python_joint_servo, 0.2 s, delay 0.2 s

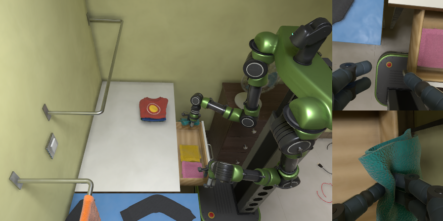R joints 28 -18 112 23 -102 63, 334 -343 785, 8 -28 -96, 0 -96 28, 4, tips 0 -11 144, 12 10 146, -12 9 146. L joints 4 -27 138 41 -103 95, 307 164 913, 14 0 -99, -1 -100 -1, 41, tips 0 29 145, 12 -28 147, -12 -28 146. Torso joints 657. Base. Camera 596 730 2075, -5 -68 -73, -100 3 5
right.servo_j([0.492, -0.306, 1.954, 0.399, -1.777, 1.097])
right.gripper.move(0.004)
right.move_thumb(0.000, -0.011, 0.144)
right.move_index(0.012, 0.010, 0.146)
right.move_middle(-0.012, 0.009, 0.146)
left.servo_j([0.067, -0.469, 2.406, 0.722, -1.793, 1.664])
left.gripper.move(0.041)
left.move_thumb(0.000, 0.029, 0.145)
left.move_index(0.012, -0.028, 0.147)
left.move_middle(-0.012, -0.028, 0.146)
torso.move(0.657)
base.move(0.000, 0.000, 0.000)

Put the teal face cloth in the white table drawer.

right.servo_j([0.362, -0.325, 1.909, 0.400, -1.685, 1.213])
right.gripper.move(0.000)
right.move_thumb(0.000, 0.018, 0.126)
right.move_index(0.012, -0.015, 0.133)
right.move_middle(-0.012, -0.015, 0.133)
left.gripper.move(0.040)
left.move_thumb(0.000, 0.030, 0.145)
